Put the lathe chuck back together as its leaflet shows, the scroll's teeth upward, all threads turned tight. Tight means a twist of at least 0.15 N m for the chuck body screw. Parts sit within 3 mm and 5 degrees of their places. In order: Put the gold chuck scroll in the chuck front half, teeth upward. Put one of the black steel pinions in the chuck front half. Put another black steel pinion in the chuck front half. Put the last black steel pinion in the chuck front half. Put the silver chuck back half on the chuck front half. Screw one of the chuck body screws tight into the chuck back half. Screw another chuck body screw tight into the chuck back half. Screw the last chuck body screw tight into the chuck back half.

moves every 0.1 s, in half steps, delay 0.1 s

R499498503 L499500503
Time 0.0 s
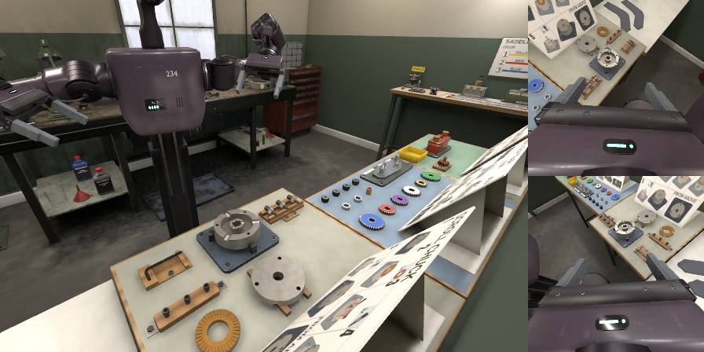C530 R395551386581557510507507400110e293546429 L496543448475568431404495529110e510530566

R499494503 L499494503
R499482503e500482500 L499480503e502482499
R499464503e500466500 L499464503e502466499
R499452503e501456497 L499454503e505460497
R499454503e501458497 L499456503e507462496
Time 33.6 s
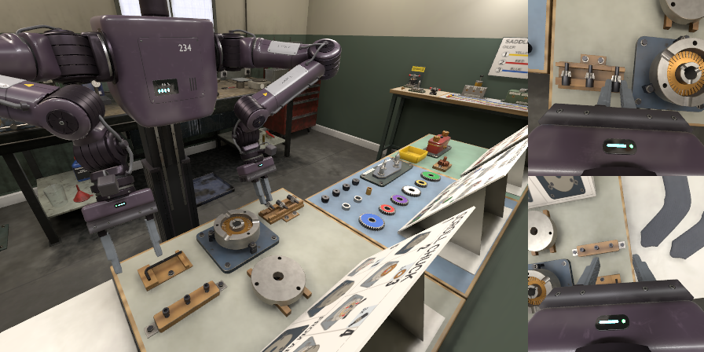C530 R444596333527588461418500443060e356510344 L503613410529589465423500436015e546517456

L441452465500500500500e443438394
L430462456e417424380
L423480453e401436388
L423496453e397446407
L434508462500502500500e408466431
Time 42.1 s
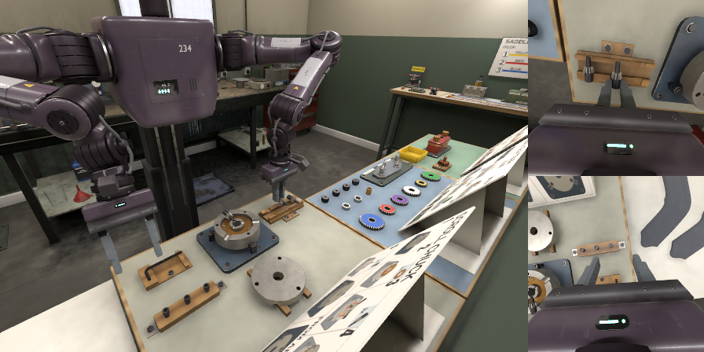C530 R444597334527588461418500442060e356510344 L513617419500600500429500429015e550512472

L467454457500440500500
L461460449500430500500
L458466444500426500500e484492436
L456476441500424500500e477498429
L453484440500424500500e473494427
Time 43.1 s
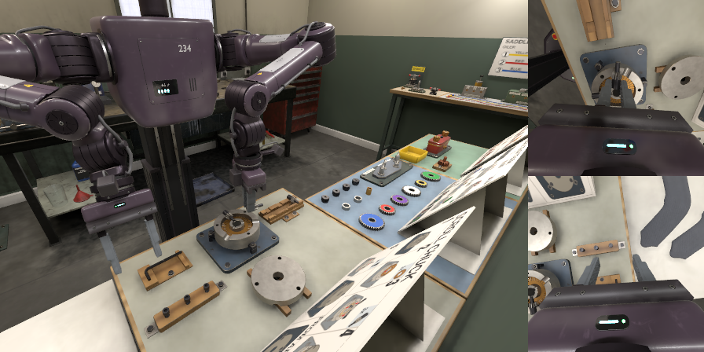C530 R443597333527588462418500442060e356510345 L490606386500600500556500417015e534508437

L454506442498426501500e449512442
L459510450498434501500e457520454
L468512459498444501500e460516462
L479510473500462500500e467504472
L488506486499478498500e479496483
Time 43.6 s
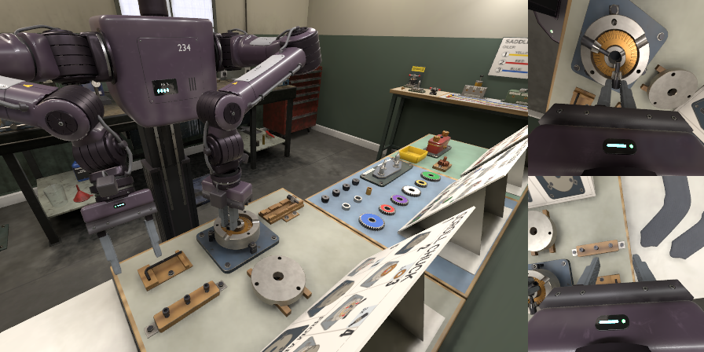C530 R443597333527588462418500442060e356510344 L480609372499600500592501460015e523511425

L495500496497490499500
hold
hold
L501500502500500500500
hold
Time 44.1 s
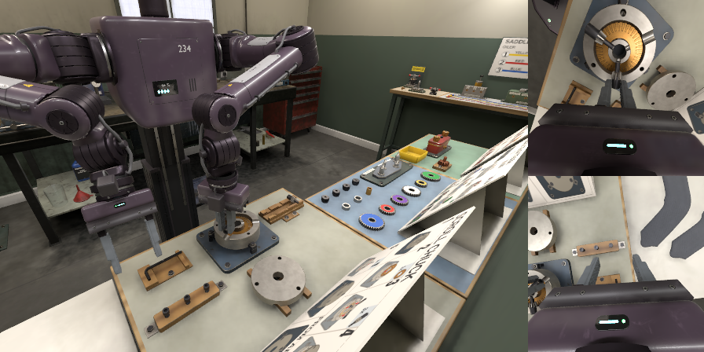C530 R444597333527588461418500442060e356510344 L479610371500600499593500464015e522511424

hold
hold
L501498504
hold
hold
hold
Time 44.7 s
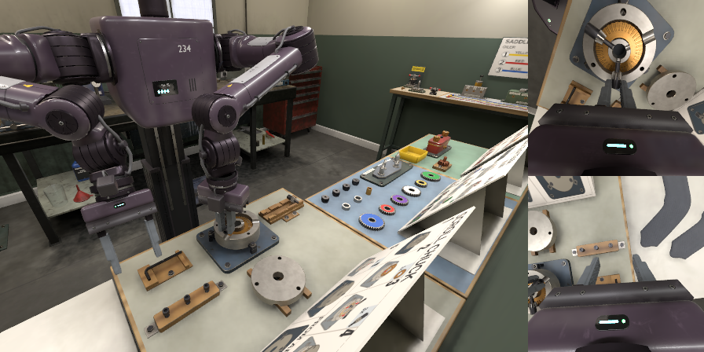C530 R443597333527588462418500442060e356510344 L479610371500600499593500464015e522511424

L501506502
L501512502500498500500
L501514502
L501512502500500500500
L501512504
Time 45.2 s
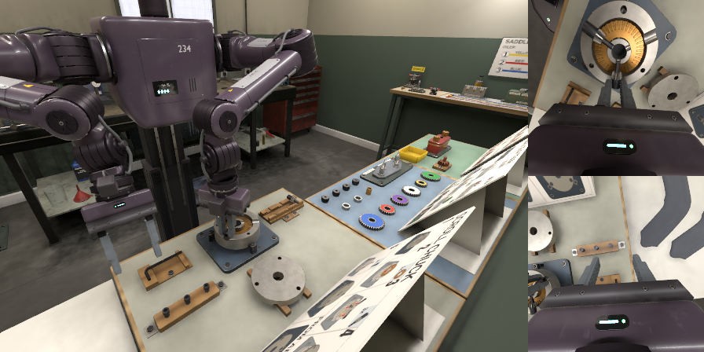C530 R443597333527588462418500442060e356510344 L479613371500600500594500465015e521513424

L501510504500500500511
hold
hold
hold
hold
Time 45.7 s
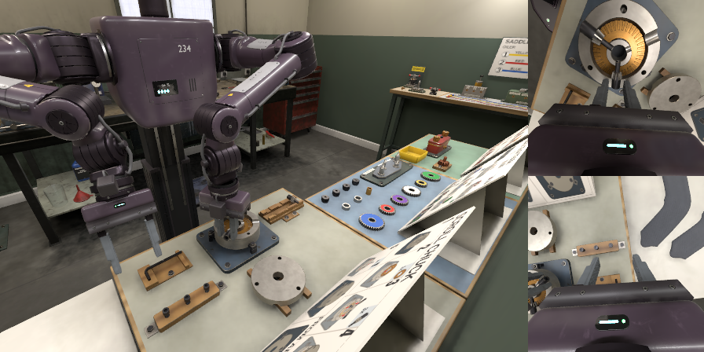C530 R443597333527588462418500442060e356510344 L479614371500600500594500465026e521513424

hold
L499490503
L501480504500502500508
L509472513500512500500
L521470527500524500500
L537476548500542500500
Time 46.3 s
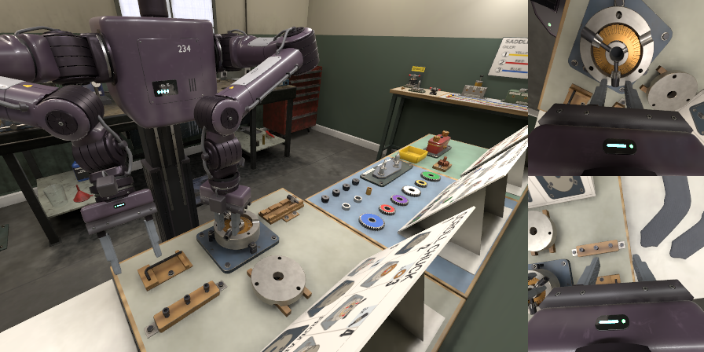C530 R443597333527588462418500442060e356510344 L481609373500600500590500456034e524510426

L548486564500558500500e543466546
L556494573500570500500e543464553
L560498575500574500500
L559498578500576500500
L561498580500576500500
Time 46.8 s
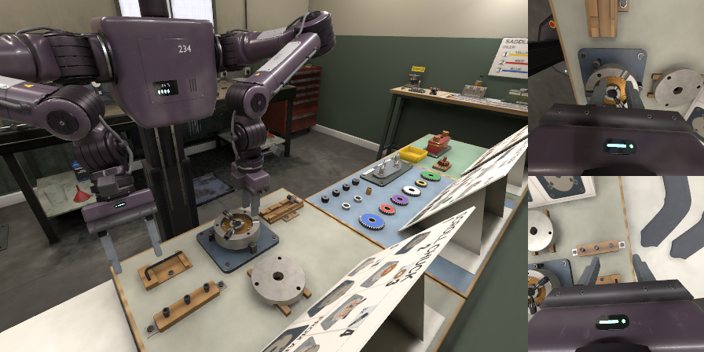C530 R444597333527588462418500442060e356510345 L496607393500600500545500411034e537501443

L561500580502576499500e532472570
L561500580502578499500e531480575
L558500576500578500500e534502588
L558506576500576500500e537530598
L556514573500576500500e533554603
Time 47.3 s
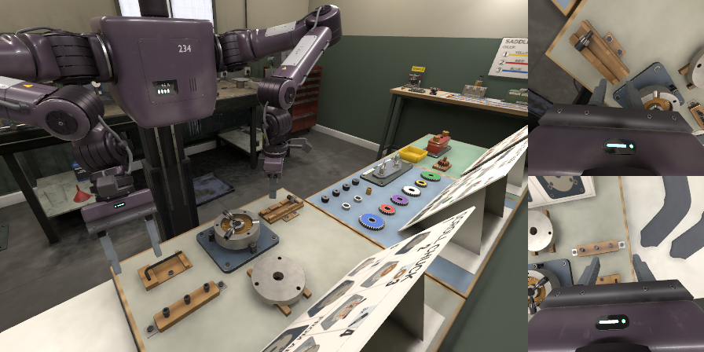C530 R443597333527588462418500442060e356510345 L513608414500600500473500404034e547500467

L553524568502576499500e523556593
L544530559502568499500e512548576
L536532546500556500500e505534557
L523526530500540500500e501524533
L512516518499524498500e499516517
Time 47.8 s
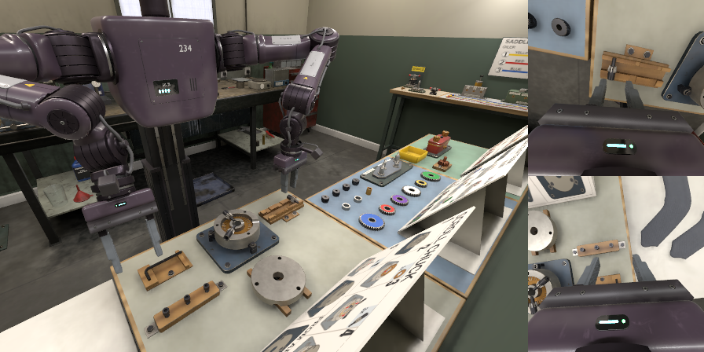C530 R444597334527588461418500442060e356510345 L524615428499600500425499433034e550511487

L506506508499510498500
hold
hold
hold
L498500501
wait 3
L498506501
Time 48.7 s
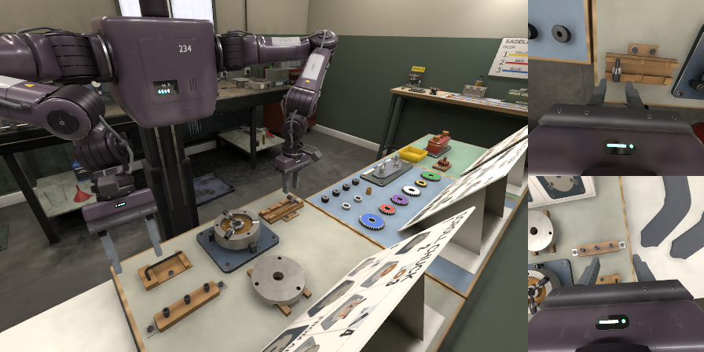C530 R444597333527588461418500442060e356510344 L525616429500600500423500437034e550512489

L498516501500502500500
L498522501
L500524500
L498522501
L498516501
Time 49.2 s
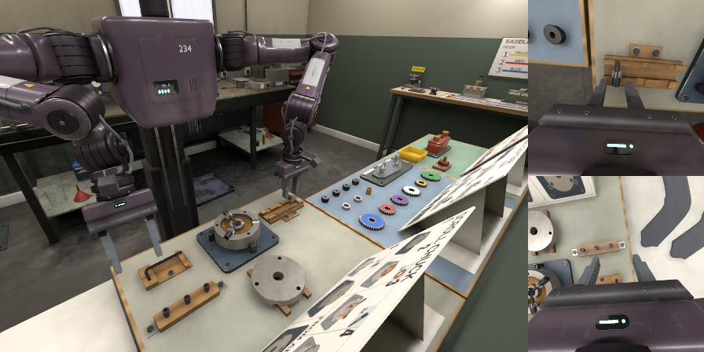C530 R444597333527588461418500442060e356510344 L525622428500600500422500437034e550515486

hold
hold
L498498501500500500466
hold
hold
hold
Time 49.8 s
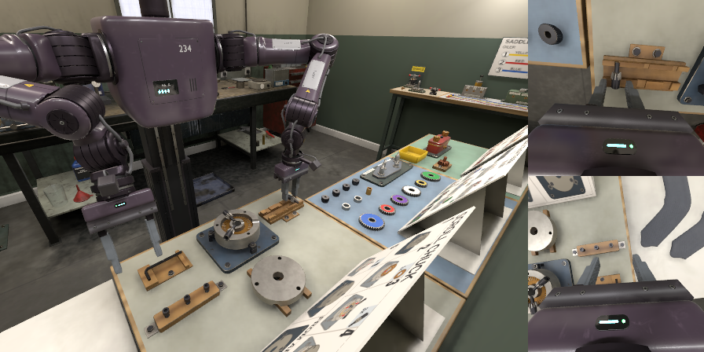C530 R444597333527588461418500442060e356510345 L525623428500600500422500437034e550515486

hold
hold
hold
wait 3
L498490501
L498480501500502500500
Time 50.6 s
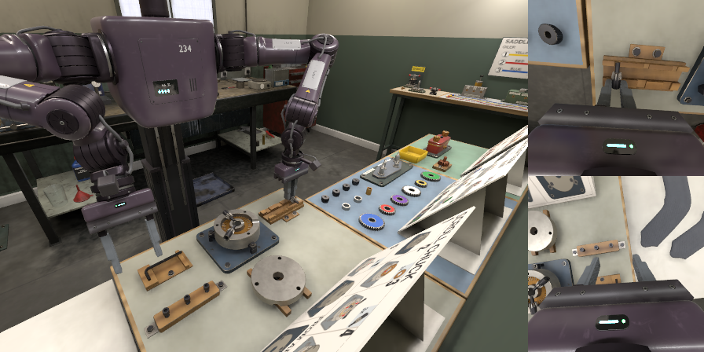C530 R444597333527588461418500442060e356510344 L525623428500600500422500437015e550515486

L495466496500512500500
L488458486500526500500
L482454473502544499500
L476454463502560499500
L469460458500570500500e495468446
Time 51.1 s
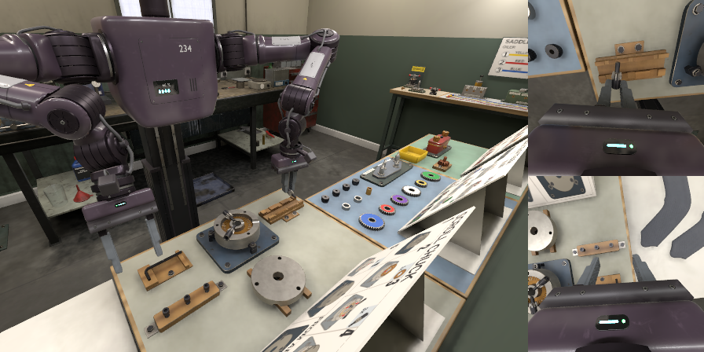C530 R444596334527588461418500442060e356510344 L522613424500600500408500460015e550511484

L467466455500574500500
L468476452500574500500
L466484448500574500500
L462490446500574500500
L461496445498574501500
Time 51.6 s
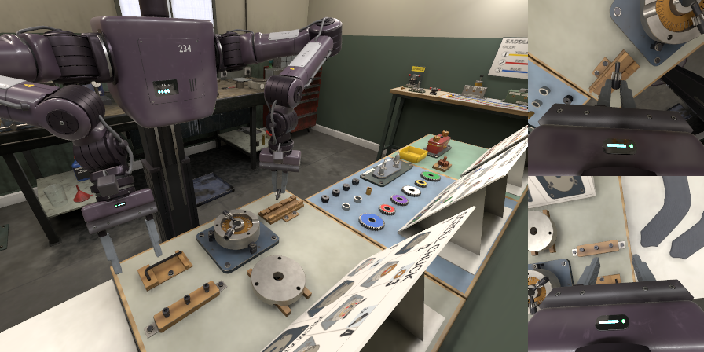C530 R444597333527588461418500442060e356510344 L512606408501600501407500536015e547504463

L462498443498574501500e472486430
L463500445500576500500
L463502445500576500500
L463506448500572500500
L468510456500564500500
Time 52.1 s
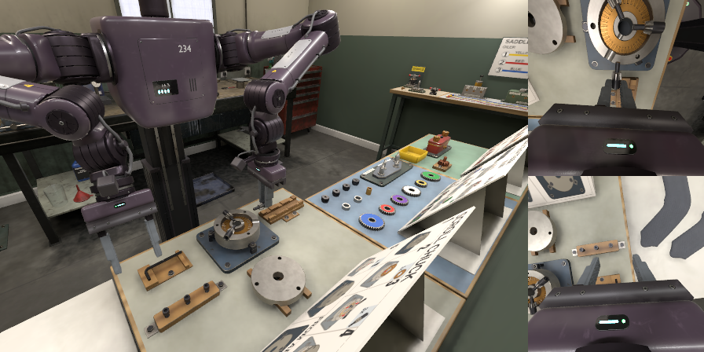C530 R443597333527588461418500442060e356510344 L502607392501600501454500589015e538501445

L477512465500554500500
L484510477498538501500
L491506489498522501500
L496502498500510500500
hold
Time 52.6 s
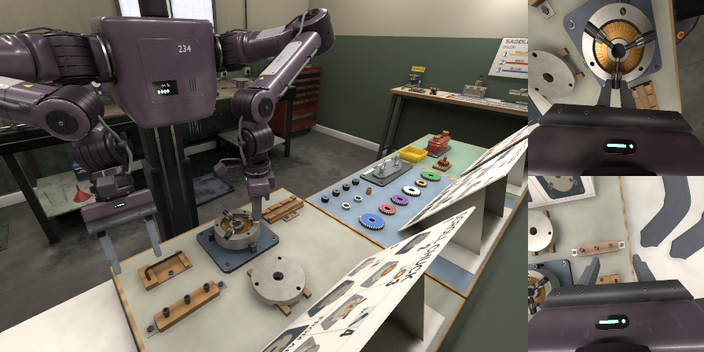C530 R444597333527588461418500442060e356510344 L497610386500600500484500599015e533501438

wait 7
L502498503
hold
hold
hold
hold
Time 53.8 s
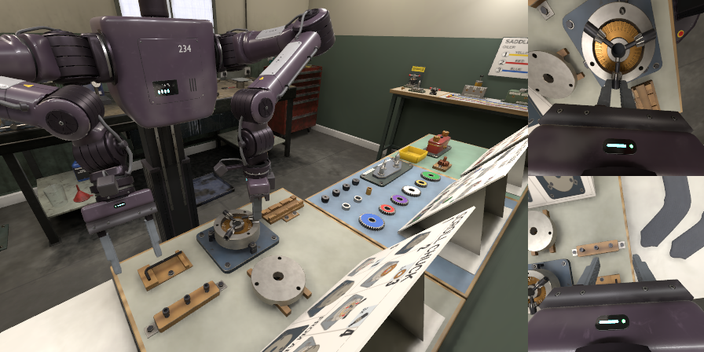C530 R443597333527588462418500442060e356510345 L498610386501600501484500599015e533501438

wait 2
L499506503
L499514503
L499516503
L499514503
L499512503
L499508503500500500511
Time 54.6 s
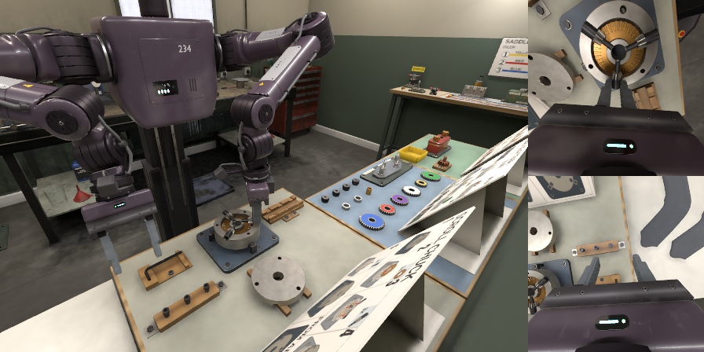C530 R443597333527588462418500442060e356510345 L497613386501600501484500599015e533504437

L499504503
hold
hold
hold
hold
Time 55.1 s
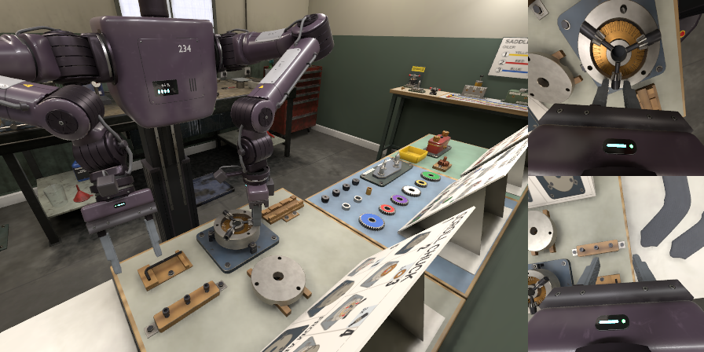C530 R443597333527588462418500442060e356510345 L497614386501600501484499599026e533504436

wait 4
R509500503501500502500 L502484503
R522502504502498503500 L502468503498498501534
R544506509506496506500 L510458508496488501500
R564512510510494508500 L520456516493472497500
R585516513512494511500 L534464523491452497500e523480542
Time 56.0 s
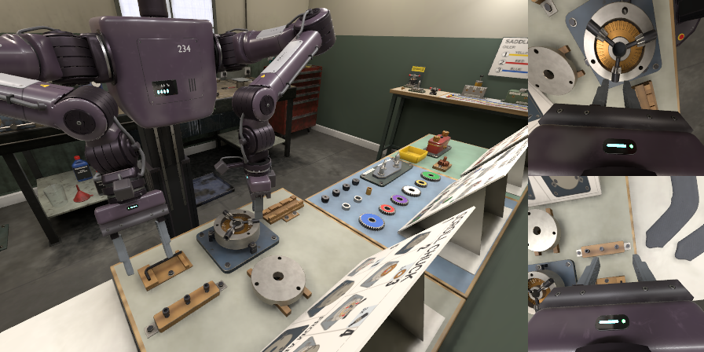C530 R453599334524591467420500440060e369509340 L499606387501600498473503596026e536500442

R598518514514494514500 L546478529486436497500
R604518515514492514500 L553484532482430495500
R607518515516492513500e629504505 L552486535482428495500
R605518517516492513500e629508517 L548484533482428498500
R602518516516490513500e631514530 L548486533480428499500
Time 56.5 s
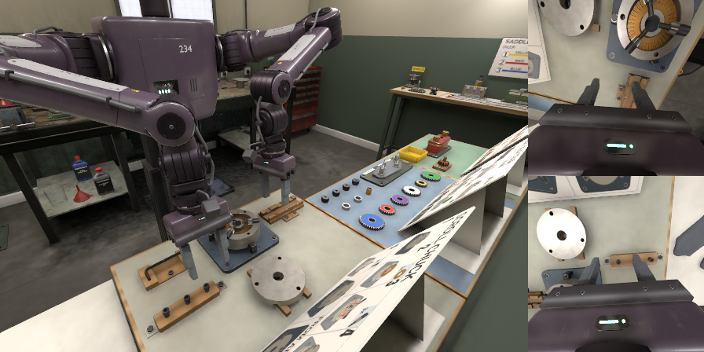C530 R481604338513598482424498435060e404509339 L513601395510598486421516558060e544499459

R597526515516490513500 L548488533479428502500
R589532510516492513500 L549490534479430504500
R569538509515494512500 L550490532474432505500
R546540508511494509500 L550492532473432506500
R521532503508496504500 L548492533472432509500e505518576
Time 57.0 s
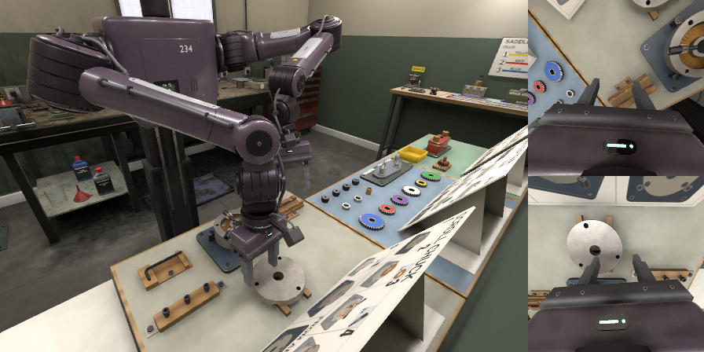C530 R503614341501600498430499429060e434517353 L528599404519595474402518492060e549504480

R503520501504498502500 L547490531472432509500
R494510499 L544490530473434506500
L543492529476440507500
L533494521482454505500
L522496514488470503500
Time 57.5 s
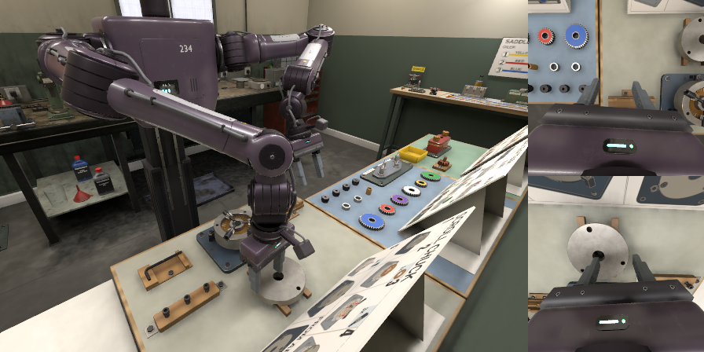C530 R504617341500600500431500428060e436520355 L540597412530589466423502437060e548509499

L508498509494486502500
hold
hold
hold
L497498499
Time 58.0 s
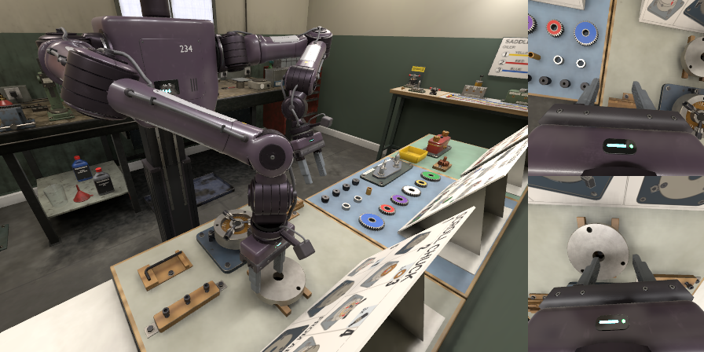C530 R504617341500600500431500428060e436520355 L542597413532588466427500432060e548510501

hold
R496498501
R493498500
hold
hold
hold
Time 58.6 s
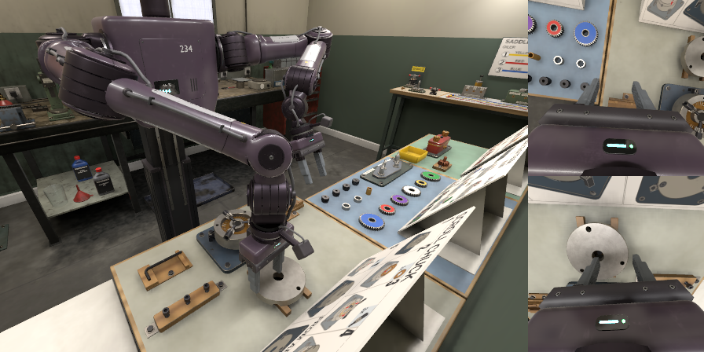C530 R504617341500600500431500428060e436520355 L542597413532588466427500432060e548510501

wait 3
R498502501
R498506501
R498508501
R498510501
R498510501
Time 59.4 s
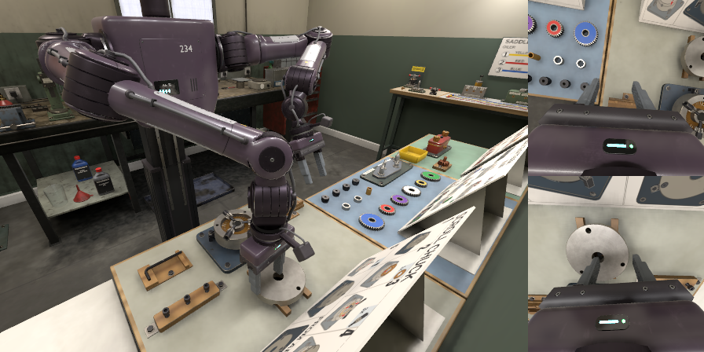C530 R504619341500600500431500428060e437521356 L542597413532588466427500432060e548510501

R497510499
R497508499
R497508499
R497510502
R497510502
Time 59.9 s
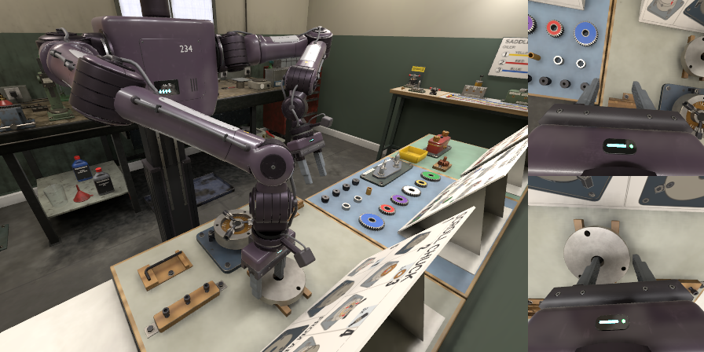C530 R505622340500600500431500428060e438523357 L542597413532588466427500432060e548510501

R497512502
R497516502
R497500499500500500500
hold
hold
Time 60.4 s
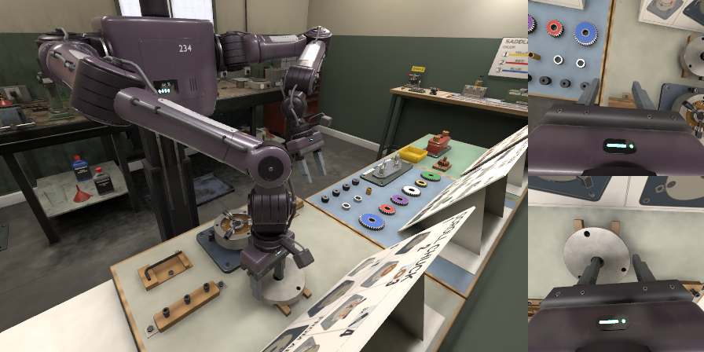C530 R505622340501600500431501428060e438523357 L542597413532588466427500432060e548510501

R495500503
hold
hold
R495498503
R493496504
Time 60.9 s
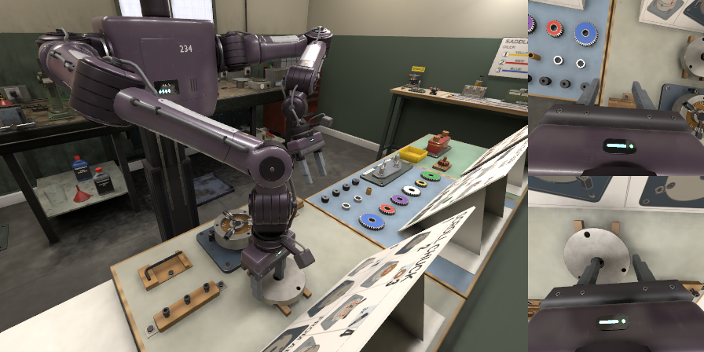C530 R505622340501600500431500428060e438523356 L542597413532588466427500432060e548510501

R493494504
R494492502
hold
hold
hold
hold
